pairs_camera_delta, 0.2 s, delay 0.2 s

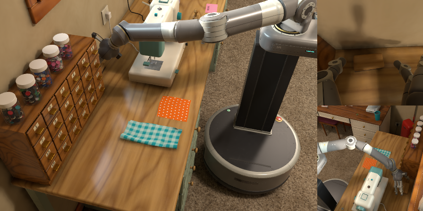R -306 -225 1548, -56 33 76, 38 -71 59, 129, tips 0 -77 176, 30 125 157, 0 75 178, -30 124 157. Camera 1022, -1 -70 -71

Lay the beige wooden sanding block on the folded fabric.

position x=-10 y=+23 z=+30 rotation rx=-0.6 ry=-1.1 rz=-0.7 grip=+1 thumb thumb_x=+0 thumb_y=+0 thumb_z=+0 index index_x=+0 index_y=+0 index_z=+0 middle middle_x=+0 middle_y=+0 middle_z=+0 ring ring_x=+0 ring_y=+0 ring_z=-1
